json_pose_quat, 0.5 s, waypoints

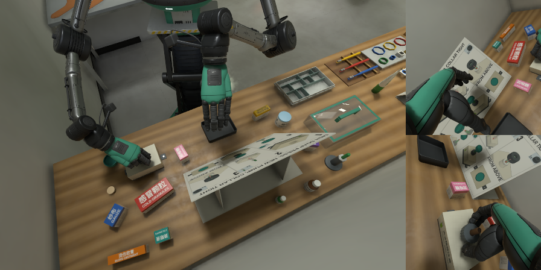R 525 -166 877, -1 -1 -100, 34 94 -2, 47, tips 15 16 125, 24 78 126, 6 76 125, -10 41 57, -22 41 52. L 450 99 1066, -1 0 -100, -100 0 1, 96, tips 15 12 123, 21 -106 124, 4 -106 125, -13 -107 122, -28 -104 102. Base. Camera 764 99 1517, -46 -4 -89, 0 100 -4
{"right": {"position": [0.525, -0.166, 0.877], "rotation": [0.004, -0.171, -0.985, 0.008], "gripper": 0.047, "thumb": [0.015, 0.016, 0.125], "index": [0.024, 0.078, 0.126], "middle": [0.006, 0.076, 0.125], "ring": [-0.010, 0.041, 0.057], "little": [-0.022, 0.041, 0.052]}, "left": {"position": [0.450, 0.099, 1.066], "rotation": [0.002, 0.707, -0.707, -0.004], "gripper": 0.096, "thumb": [0.015, 0.012, 0.123], "index": [0.021, -0.106, 0.124], "middle": [0.004, -0.106, 0.125], "ring": [-0.013, -0.107, 0.122], "little": [-0.028, -0.104, 0.102]}, "base": [0.000, 0.000, 0.000]}

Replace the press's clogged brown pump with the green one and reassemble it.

{"right": {"position": [0.525, -0.165, 0.877], "rotation": [0.000, -0.641, -0.768, 0.003], "gripper": 0.050, "thumb": [0.015, 0.014, 0.125], "index": [0.024, 0.080, 0.126], "middle": [0.007, 0.079, 0.125], "ring": [-0.010, 0.041, 0.063], "little": [-0.021, 0.040, 0.058]}}
